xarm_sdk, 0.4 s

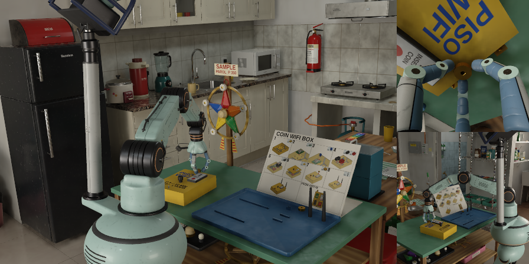R 567 332 80, 0 0 -100, 92 39 0, 32, tips 0 -24 146, 21 13 147, -20 12 146. Base. Camera -834 -1096 804, 68 69 -26, 70 -71 -5
arm.set_servo_cartesian([566.9, 332.5, 80.5, -179.8, 0.0, 112.7])
arm.set_gripper_position(190)
arm.move_thumb(0.0, -23.9, 146.1)
arm.move_index(20.7, 12.5, 146.6)
arm.move_middle(-20.4, 11.9, 146.2)
base.move(0.0, 0.0, 0.0)

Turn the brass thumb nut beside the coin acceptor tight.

arm.set_servo_cartesian([567.0, 332.4, 86.4, -179.8, 0.0, 135.9])
arm.set_gripper_position(202)
arm.move_thumb(0.0, -23.8, 146.1)
arm.move_index(20.6, 13.1, 146.6)
arm.move_middle(-21.4, 12.9, 146.2)
base.move(0.0, 0.1, 0.0)
